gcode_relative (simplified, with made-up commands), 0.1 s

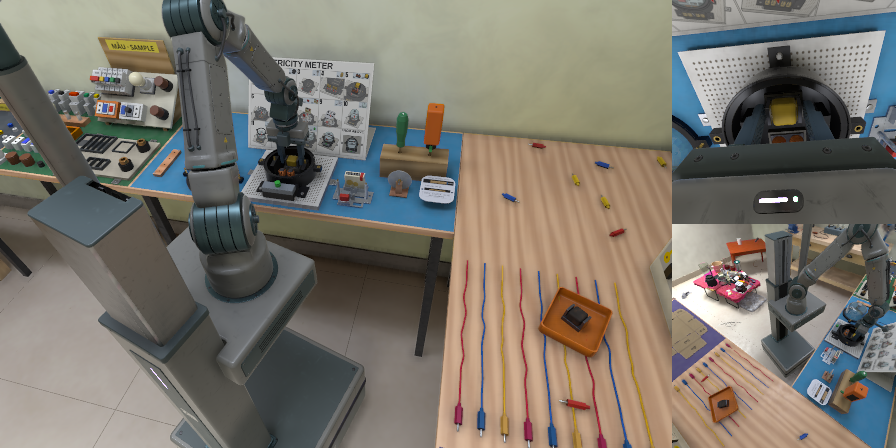R 475 142 50, 0 0 -100, 26 -96 0, 47. Base. Camera -325 -520 824, 58 38 -72, 50 -87 -6

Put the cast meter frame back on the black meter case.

G91 G1 X0.0 Y0.1 Z8.6 A0.0 B0.0 C0.0 S56.4
